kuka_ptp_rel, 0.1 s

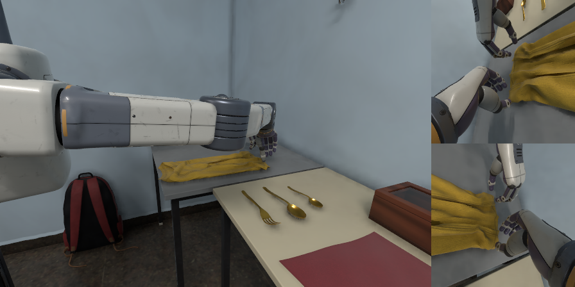R joints 83 9 -89 46 86 -44 -12, 758 -8 832, 13 -5 -99, 69 72 5, 28, tips 15 26 125, 21 68 125, 4 68 125, -13 69 122, -28 71 109. L joints 69 11 -39 35 70 -62 -66, 786 130 830, 27 3 -96, -39 92 -8, 28, tips 14 -25 125, 21 -68 125, 4 -68 125, -13 -69 122, -28 -71 109. Torso joints 597. Camera 186 -601 1142, 49 82 -31, 86 -51 0

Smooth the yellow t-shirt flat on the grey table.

R: PTP_REL {A1 -0.54, A2 -0.95, A3 0.71, A4 -1.95, A5 0.92, A6 -0.14, A7 -2.72}
R: GRIP(27.9)
L: PTP_REL {A1 0.28, A2 -0.61, A3 -0.01, A4 -1.53, A5 0.18, A6 0.06, A7 -1.76}
L: GRIP(27.8)
